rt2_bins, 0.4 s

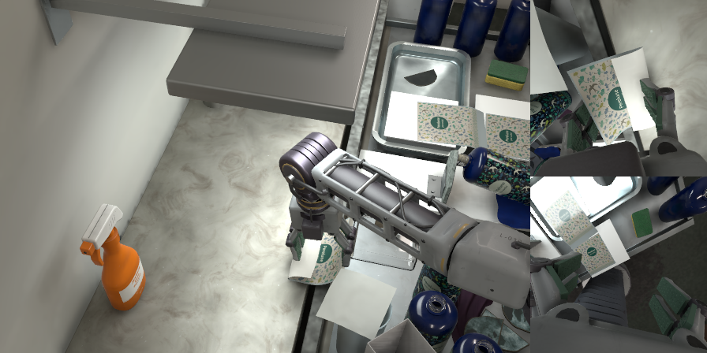R 508 4 296, 0 0 -100, 0 -100 0, 112. L 386 704 121, -11 -10 -99, 70 70 -15, 78. Camera -78 1088 1032, 56 -32 -76, -51 -86 -1

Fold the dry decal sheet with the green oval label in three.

0 128 128 128 128 128 128 0 128 132 128 126 130 107 79
